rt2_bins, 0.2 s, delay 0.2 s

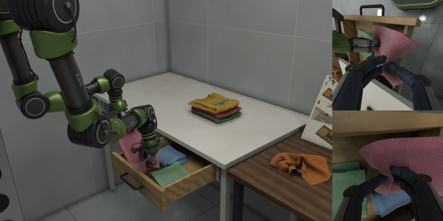R 473 17 735, 8 42 -91, 0 91 42, 3, tips 0 -8 142, 12 12 145, -12 12 146. L 472 143 839, 8 -52 -85, 0 85 -52, 1, tips 0 7 142, 12 -10 146, -12 -11 146. Base. Camera -182 -1034 1479, 55 74 -38, 79 -61 -5

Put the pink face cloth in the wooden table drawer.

0 128 129 128 128 128 128 255 128 128 128 128 128 128 128 128 128 128 128 128 128 128 128 255 128 128 128 128 128 128 128 128 128 128 128 128
